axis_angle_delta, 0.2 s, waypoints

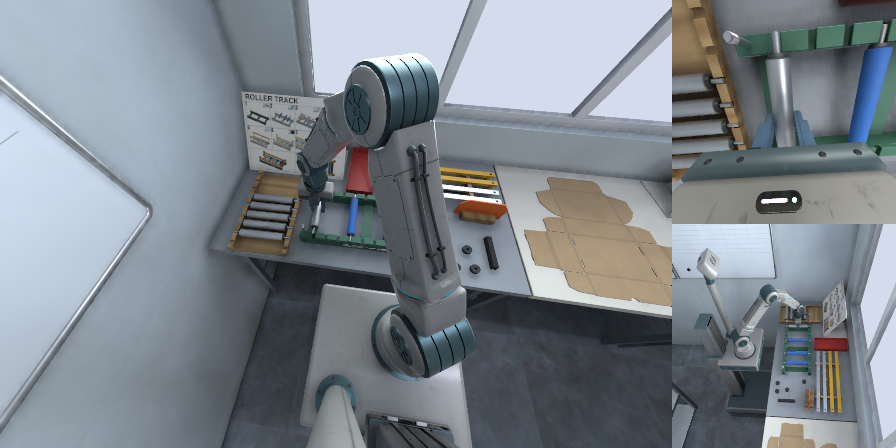R 449 289 73, 0 -1 -100, 1 -100 1, 27. Base. Camera -8 161 731, 52 7 -85, 14 -99 0

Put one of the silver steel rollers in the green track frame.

position: 0.0 0.0 -0.5; rotation: 0.31 -0.39 0.87 0.2; gripper: 0.0
base: 0.0 0.0 0.0
